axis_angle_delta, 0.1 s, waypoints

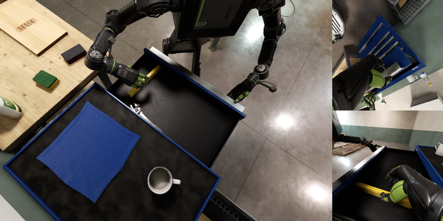R 196 -322 81, -28 53 -80, 72 66 19, 41, tips 15 19 125, 21 75 126, 4 74 125, -12 75 122, -27 77 110. L 383 124 62, 55 -77 32, -19 26 95, 3, tips 14 -40 123, 18 -60 125, 4 -55 124, -14 -64 123, -29 -67 109. Camera 625 -306 748, -33 11 -94, 14 99 7

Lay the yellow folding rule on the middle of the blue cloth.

right position: -0.8 1.1 -3.6; rotation: -0.53 -0.18 -0.83 0.2; gripper: 1.6; thumb: 0.0 1.2 0.0; index: 0.0 -1.6 0.0; middle: 0.0 -1.5 0.0; ring: 0.0 -1.5 0.0; little: 0.0 -1.3 0.0
left position: 0.1 0.1 0.1; rotation: 0.21 0.98 0.06 0.7; gripper: 0.1; thumb: 0.6 -3.5 -2.0; index: 0.2 2.2 -0.8; middle: 0.0 0.5 -0.2; ring: 0.2 0.9 -0.3; little: 0.2 0.3 0.0
